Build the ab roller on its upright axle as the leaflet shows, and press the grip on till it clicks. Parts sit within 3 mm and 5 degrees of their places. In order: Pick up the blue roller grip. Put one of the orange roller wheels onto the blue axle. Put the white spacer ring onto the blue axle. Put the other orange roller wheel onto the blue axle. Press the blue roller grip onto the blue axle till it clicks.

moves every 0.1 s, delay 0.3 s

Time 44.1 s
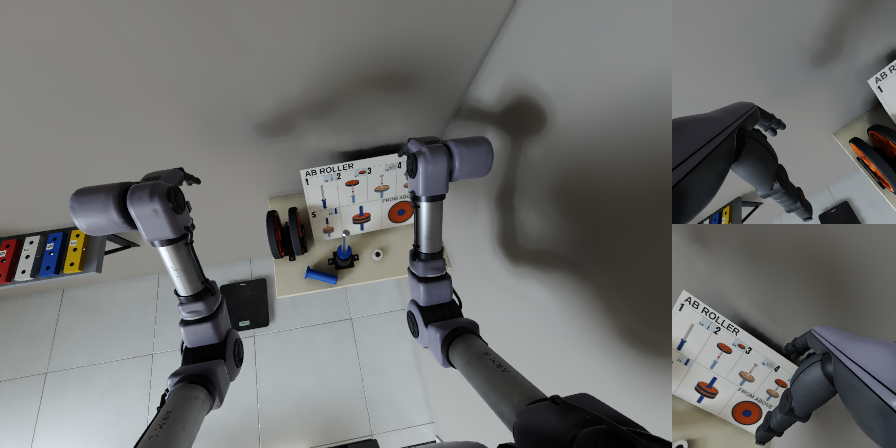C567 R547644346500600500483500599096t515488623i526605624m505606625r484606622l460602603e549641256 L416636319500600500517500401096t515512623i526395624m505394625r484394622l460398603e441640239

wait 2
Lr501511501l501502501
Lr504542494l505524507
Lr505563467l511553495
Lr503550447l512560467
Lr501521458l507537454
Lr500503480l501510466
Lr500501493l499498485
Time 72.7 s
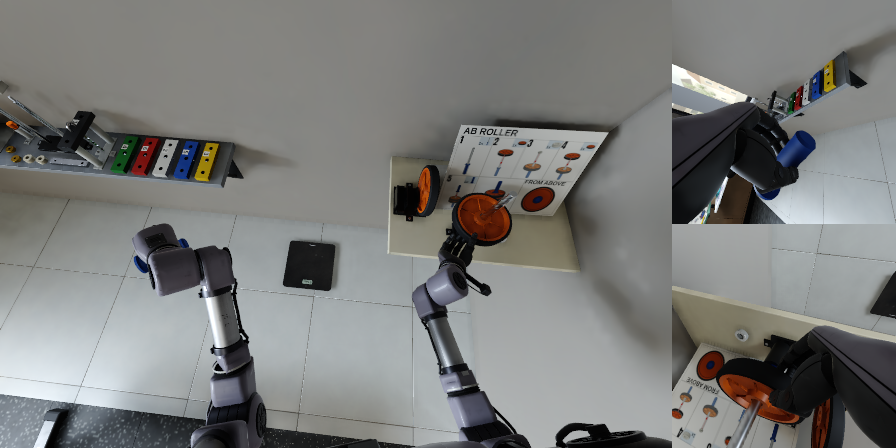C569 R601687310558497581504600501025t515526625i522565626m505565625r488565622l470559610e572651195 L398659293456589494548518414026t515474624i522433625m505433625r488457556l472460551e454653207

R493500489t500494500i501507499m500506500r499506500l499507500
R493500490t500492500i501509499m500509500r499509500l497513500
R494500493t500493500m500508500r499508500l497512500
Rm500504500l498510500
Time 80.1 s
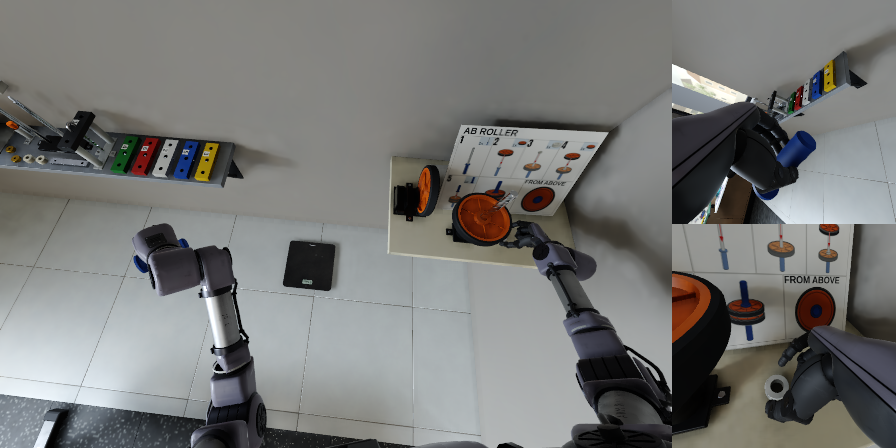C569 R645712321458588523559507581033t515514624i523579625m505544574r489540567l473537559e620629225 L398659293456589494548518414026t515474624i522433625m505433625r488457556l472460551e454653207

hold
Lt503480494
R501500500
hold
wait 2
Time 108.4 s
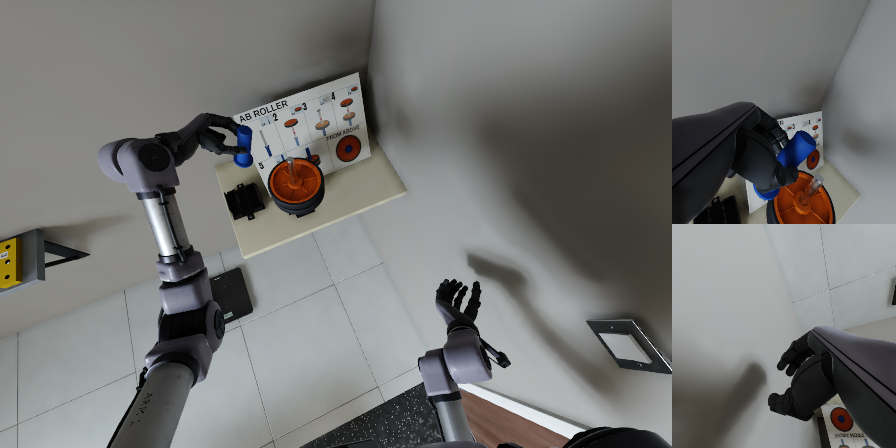C568 R587683274553511584476597503034t515522624i523571625m505572625r487572621l467572609e559637158 L445630351575565513514503401026t515474624i522433625m505433625r488457556l472460551e433638250

L511492500501501495500
L521488502501502490500
L529486504501504486500
L534491506501505484500
L536499507500505484500
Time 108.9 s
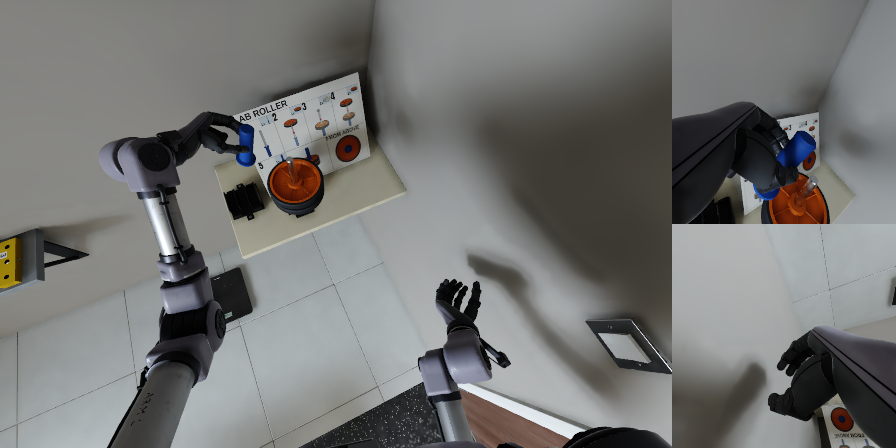C568 R586683274553511584476597503034t515522624i523571625m505572625r487572621l467572609e559637158 L447629351577562512513504401026t515474624i522433625m505433625r488457556l472460551e433638250

L530510506499504488500
L521517504500502491500
L511517502500501495500
L504513500
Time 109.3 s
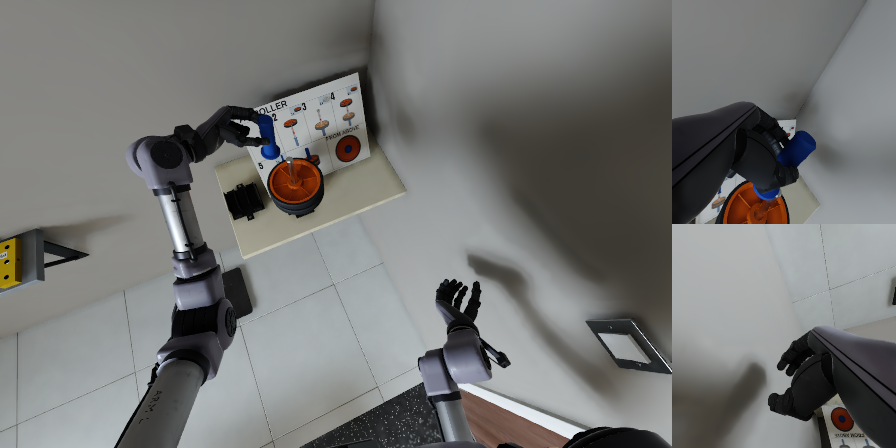C568 R586683274553511584476597503034t515522624i523571625m505572625r487572621l467572609e559637158 L461625353590544507507502400026t515474624i522433625m505433625r488457556l472460551e439638252

L501505501
L500502500
L500500500
hold
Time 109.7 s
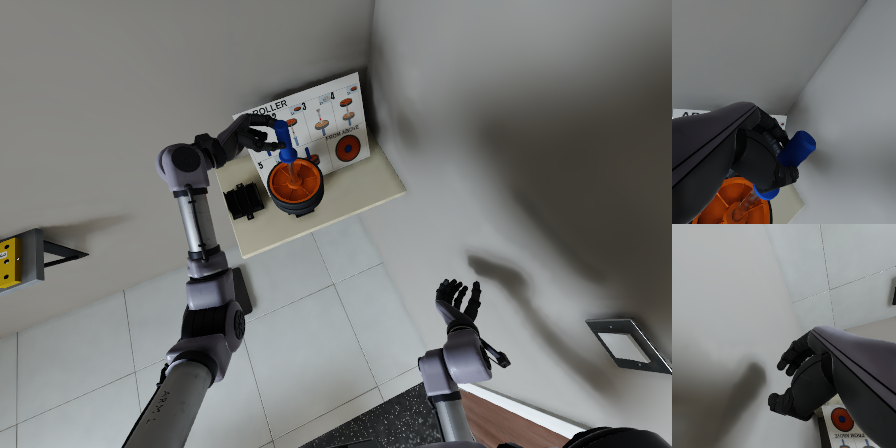C568 R586683274553511584476597503034t515522624i523571625m505572625r487572621l467572609e559637158 L468631354593536505505501400026t515474624i522433625m505433625r488457556l472460551e442639251

hold
hold
hold
L499499500
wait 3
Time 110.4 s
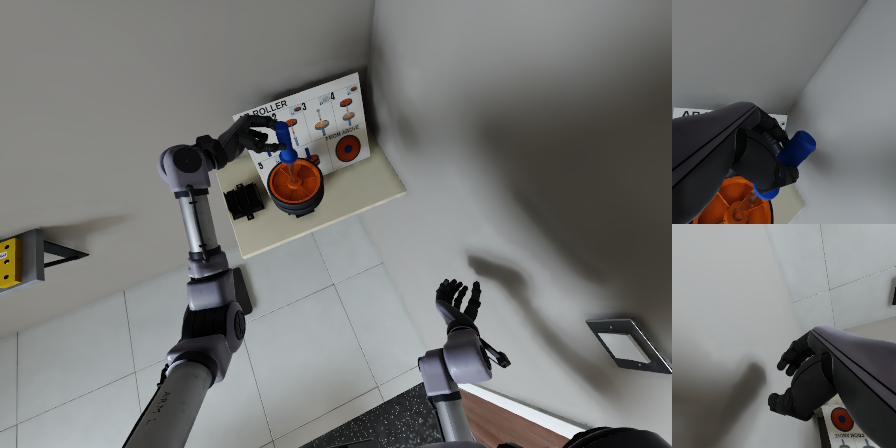C568 R586683274553511584476597503034t515522624i523571625m505572625r487572621l467572609e559637158 L468631354593536505505501400026t515474624i522433625m505433625r488457556l472460551e442639250

L500501500
L500503500500500499500
L500505500
L500505500
L500505500
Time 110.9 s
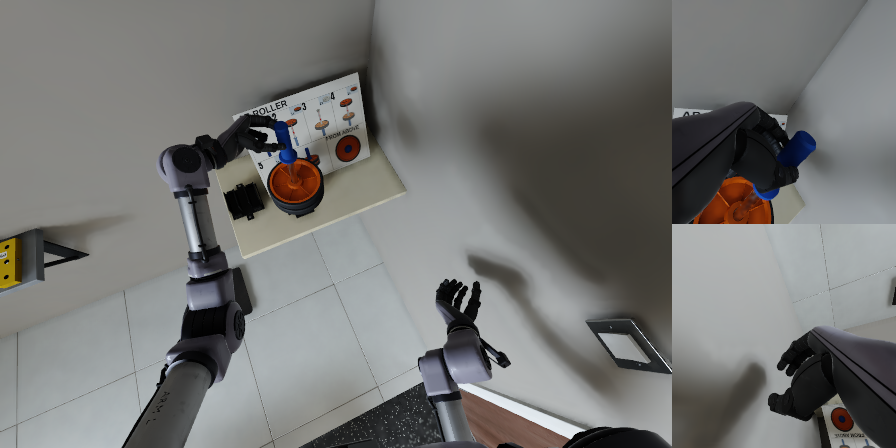C568 R586683274553511584476597503034t515522624i523571625m505572625r487572621l467572609e559637158 L467631354593536505505501400026t515474624i522433625m505433625r488457556l472460551e442639250

L500506500
L500506500
L500505500
L500505500
